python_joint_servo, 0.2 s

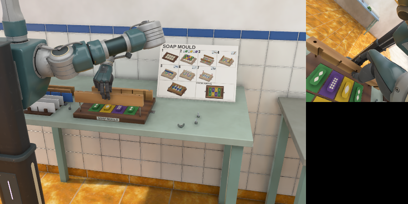R joints 113 57 -126 119 -56 93 53, 322 -223 118, -2 -3 -100, -100 0 2, 18, tips 15 29 124, 24 63 126, 6 63 125, -10 42 56, -22 42 51. Torso joints 703. Base. Camera -892 -689 669, 89 19 -42, 20 -98 -1
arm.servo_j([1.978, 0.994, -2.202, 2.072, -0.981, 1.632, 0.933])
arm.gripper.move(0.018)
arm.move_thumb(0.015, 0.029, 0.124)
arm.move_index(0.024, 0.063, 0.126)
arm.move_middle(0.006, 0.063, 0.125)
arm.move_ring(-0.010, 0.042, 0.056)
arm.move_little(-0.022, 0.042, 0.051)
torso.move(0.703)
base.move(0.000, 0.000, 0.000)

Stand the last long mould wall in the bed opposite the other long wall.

arm.servo_j([1.972, 0.994, -2.204, 2.072, -0.987, 1.627, 0.932])
arm.gripper.move(0.003)
arm.move_thumb(0.017, 0.047, 0.119)
arm.move_index(0.022, 0.052, 0.123)
arm.move_middle(0.005, 0.054, 0.122)
arm.move_ring(-0.011, 0.042, 0.056)
arm.move_little(-0.021, 0.042, 0.051)
